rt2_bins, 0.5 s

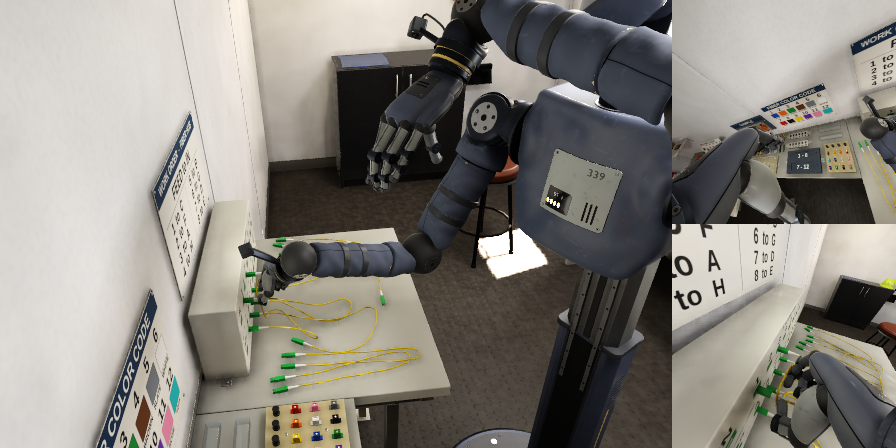R 558 -439 1045, 39 -20 -90, -46 -89 -1, 8, tips 18 31 107, 18 64 108, 6 43 71, -10 41 63, -21 39 59. L 433 -86 1471, 0 0 -100, -100 0 0, 96, tips 15 12 123, 21 -106 124, 4 -106 125, -13 -107 122, -28 -104 102. Base. Camera 863 419 1787, -44 -73 -53, -84 54 -5

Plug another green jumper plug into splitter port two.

0 91 147 135 128 128 128 233 128 128 128 128 127 128 128 128 129 128 128 129 128 128 128 128 128 128 128 128 128 0 128 128 128 128 128 128 128 128 128 128 128 128 128 128 128 128 128 128
